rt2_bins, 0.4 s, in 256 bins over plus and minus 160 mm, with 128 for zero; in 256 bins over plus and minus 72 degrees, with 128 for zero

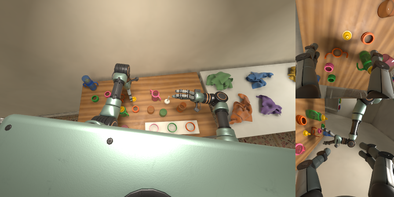R 422 -116 297, 0 100 0, -27 0 96, 72, tips 0 -45 145, 12 44 146, -12 44 146. L 499 195 138, 0 0 -100, -92 -40 0, 126, tips 0 75 146, 12 -74 147, -12 -74 146. Base. Camera 114 9 874, 42 5 -91, 12 -99 0

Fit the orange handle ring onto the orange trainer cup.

0 128 129 128 128 128 128 110 128 128 128 128 128 128 128 128 128 128 129 128 128 128 128 0 128 128 128 128 128 128 128 128 128 137 184 130
